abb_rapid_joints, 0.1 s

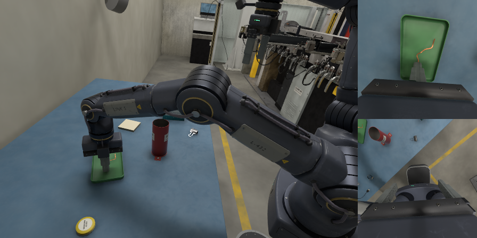R joints -50 24 -8 70 -12 100 42, 377 -1 382, 0 0 -100, 0 -100 0, 110. L joints 17 59 -3 46 -18 68 -45, 624 407 19, 0 0 -100, -53 -85 0, 0. Torso joints 524. Camera 162 660 504, 51 -70 -50, -77 -63 9
T_ROB_R: MoveAbsJ [-50.4,23.8,-7.8,69.9,-11.6,100.1,42.1], vmax, fine, tool0;
T_ROB_R: g_MoveTo 110.0;
T_ROB_L: MoveAbsJ [17.2,59.3,-2.8,46.4,-17.8,68.5,-44.6], vmax, fine, tool0;
T_ROB_L: g_MoveTo 0.0;
Set_torso [524.1];

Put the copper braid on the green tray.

T_ROB_L: g_MoveTo 19.0;
